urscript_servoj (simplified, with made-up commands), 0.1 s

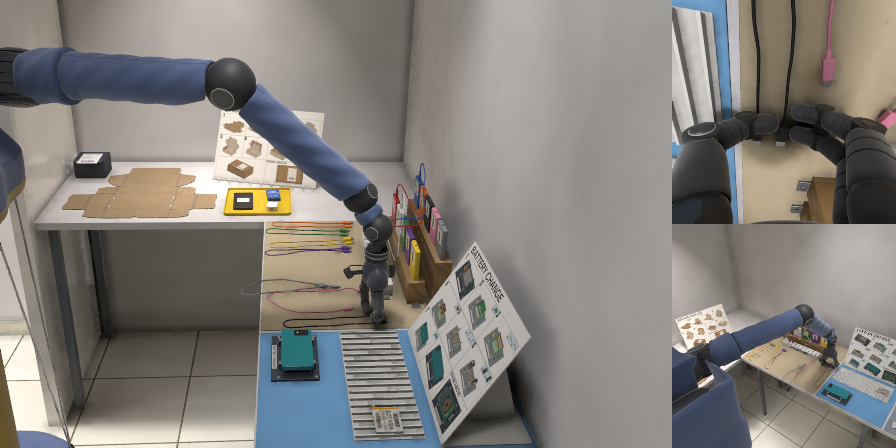R joints 66 107 -134 59 -27 35 53, -39 -1145 2, 2 0 -100, 99 14 2, 12, tips 0 -17 157, 15 17 160, -15 18 160. Torso joints 849. Base. Camera -1655 -1012 1012, 91 -1 -42, 0 -100 3
servoj([1.1487, 1.8734, -2.3380, 1.0345, -0.4636, 0.6112, 0.9233])
rq_move(234)
set_thumb([0.000, -0.017, 0.157])
set_index([0.015, 0.017, 0.160])
set_middle([-0.015, 0.018, 0.160])
set_torso([0.849])
set_base([0.000, 0.000, 0.0000])

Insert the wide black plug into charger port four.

servoj([1.1627, 1.8729, -2.3558, 1.0294, -0.4528, 0.6183, 0.9261])
rq_move(243)
set_thumb([0.000, -0.014, 0.159])
set_index([0.015, 0.012, 0.160])
set_middle([-0.015, 0.013, 0.160])
set_base([0.000, 0.000, 0.0001])
